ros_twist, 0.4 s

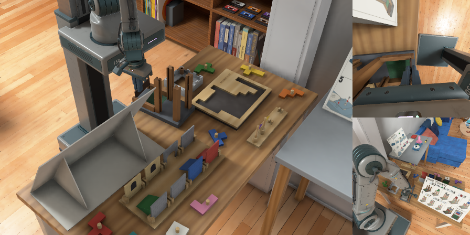R 342 -112 80, -2 7 -100, -99 -17 0, 4. Base. Camera 1223 -876 1079, -47 53 -71, 74 68 1

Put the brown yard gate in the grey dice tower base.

twist: {linear: {x: -0.001, y: 0.003, z: -0.015}, angular: {x: -0.08, y: -0.01, z: 0.00}}
gripper: {position: 0.000}
cmd_vel: {linear: {x: 0.000, y: 0.000}, angular: {z: 0.000}}
